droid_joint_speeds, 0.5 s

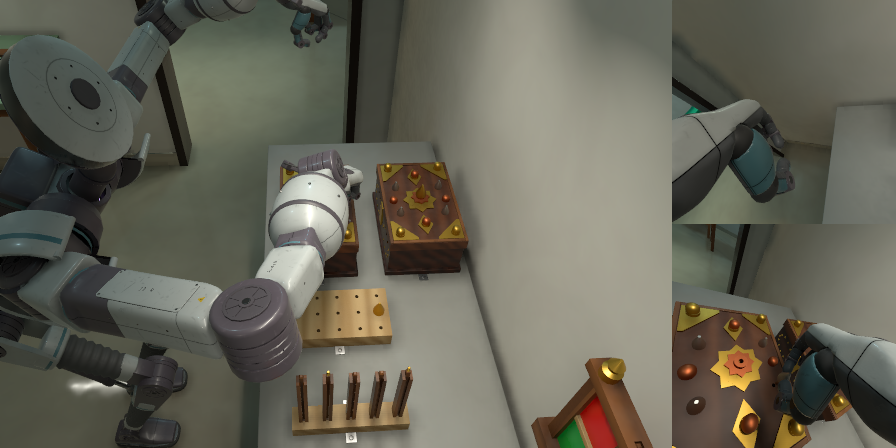R joints 144 29 -105 112 -101 48 -139, 685 110 166, 0 0 -100, 64 77 1, 4, tips 25 40 133, 28 74 135, 9 56 78. L joints 152 83 -84 112 70 -103 60, 623 557 375, -1 0 -100, -77 -64 1, 10, tips 24 -37 133, 26 -79 135, 9 -54 93. Torso joints 289. Base. Camera 587 -807 1130, 6 66 -74, 100 -6 2

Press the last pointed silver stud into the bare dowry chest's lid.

[-0.05, 0.00, -0.02, 0.01, -0.08, -0.02, 0.04, 1.00, 0.000, 0.000, 0.000, 0.000, 0.000, 0.000, 0.000, 0.000, 0.000, 0.00, 0.00, 0.00, 0.00, 0.00, 0.00, 0.00, 0.91, 0.000, 0.000, 0.000, 0.000, 0.000, 0.000, 0.000, 0.000, 0.000, 0.000, 0.000, 0.000, 0.000]
